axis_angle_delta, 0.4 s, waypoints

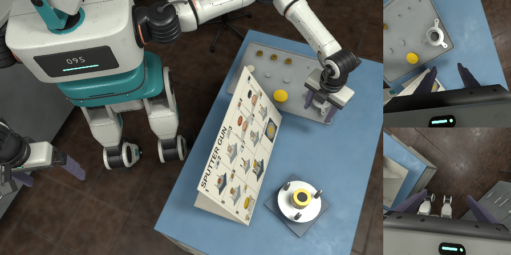R 433 -79 358, 0 0 -100, 0 -100 0, 128. L 233 685 129, 0 0 -100, 77 64 0, 67. Base. Camera 726 337 1127, -44 -6 -89, 9 99 -12

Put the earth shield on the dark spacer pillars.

right position: 0.0 0.0 0.0
left position: -8.2 5.3 -3.0; rotation: 0.00 0.01 1.00 26.7
base: 0.0 0.0 0.0
